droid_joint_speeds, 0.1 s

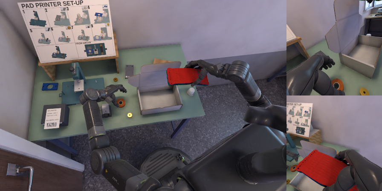R joints 13 43 1 141 47 -89 68, 391 -218 281, 19 54 -82, 95 -32 1, 82, tips 17 -4 124, 21 94 125, 4 92 125, -12 87 122, -27 89 109. L joints 48 19 -33 54 83 -75 -40, 543 103 90, -30 -34 -89, -58 80 -11, 80, tips 15 1 124, 21 -95 125, 4 -94 125, -12 -95 122, -28 -96 107. Torso joints 355. Base. Camera 116 270 1004, 37 -28 -89, -52 -85 5

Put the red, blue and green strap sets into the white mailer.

[-0.16, -0.36, -0.65, -0.23, -0.75, 0.39, -0.09, 0.30, 0.008, 0.014, -0.001, 0.000, 0.000, 0.000, 0.000, -0.011, 0.000, 0.000, 0.000, 0.000, 0.000, 0.000, 0.000, 0.00, 0.00, 0.00, 0.00, 0.00, 0.00, 0.00, 0.17, 0.000, 0.000, 0.000, 0.000, 0.000, 0.000, 0.000, 0.000, 0.000, 0.000, 0.000, 0.000, 0.000, 0.000, 0.000, 0.000, 0.000, 0.000, 0.00]
